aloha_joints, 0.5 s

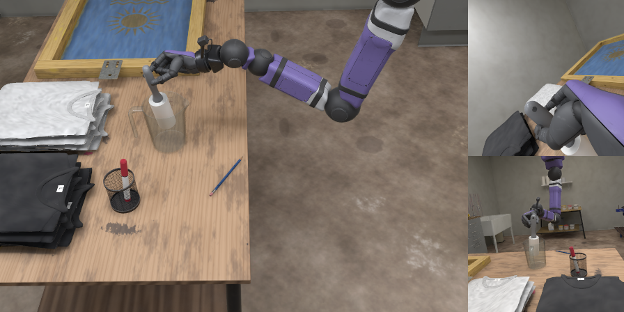R joints 19 6 113 -23 -43 90, 594 -71 1112, 76 56 -33, 59 -81 -1, 8, tips 15 27 122, 15 69 123, 7 33 70, -8 29 64, -17 31 57. Torso joints 364. Base. Camera 350 974 1879, 2 -70 -72, -100 0 -3
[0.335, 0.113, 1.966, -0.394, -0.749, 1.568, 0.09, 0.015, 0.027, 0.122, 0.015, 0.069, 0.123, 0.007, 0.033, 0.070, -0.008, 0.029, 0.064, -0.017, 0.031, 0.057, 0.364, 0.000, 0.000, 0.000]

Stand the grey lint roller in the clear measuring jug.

[0.326, 0.059, 1.849, -0.334, -0.592, 1.485, 0.00, 0.016, 0.038, 0.119, 0.016, 0.060, 0.121, 0.007, 0.033, 0.070, -0.008, 0.029, 0.063, -0.017, 0.031, 0.057, 0.364, 0.000, 0.000, 0.000]
